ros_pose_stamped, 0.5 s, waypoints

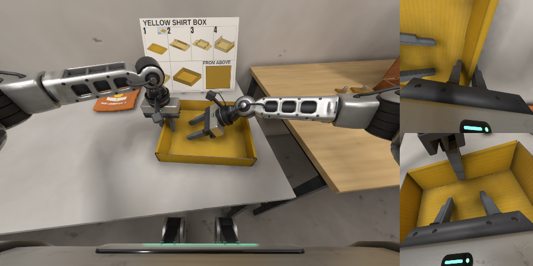R 437 32 18, 5 83 -56, 100 -6 0, 61. L 438 115 26, -1 -5 -100, 6 100 -5, 23. Base. Head 0 52. Camera 115 0 401, 62 0 -78, 0 -100 0
right_pose: {position: {x: 0.4369, y: 0.0325, z: 0.0177}, orientation: {x: -0.643, y: -0.604, z: -0.343, w: 0.321}}
right_gripper: {position: 0.0611}
left_pose: {position: {x: 0.4383, y: 0.1155, z: 0.0261}, orientation: {x: -0.031, y: -0.999, z: 0.023, w: 0.002}}
left_gripper: {position: 0.0226}
base: {forward: 0.0000, left: 0.0000, turn_left: 0.000}
head: {pan: 0.001, tilt: 0.899}

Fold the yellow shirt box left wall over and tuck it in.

right_pose: {position: {x: 0.4354, y: 0.0313, z: 0.0089}, orientation: {x: -0.646, y: -0.609, z: -0.334, w: 0.317}}
left_pose: {position: {x: 0.4391, y: 0.1199, z: 0.0295}, orientation: {x: -0.030, y: -0.999, z: 0.030, w: 0.002}}
left_gripper: {position: 0.0108}
base: {forward: -0.0003, left: 0.0000, turn_left: 0.000}
head: {pan: 0.003, tilt: 0.898}
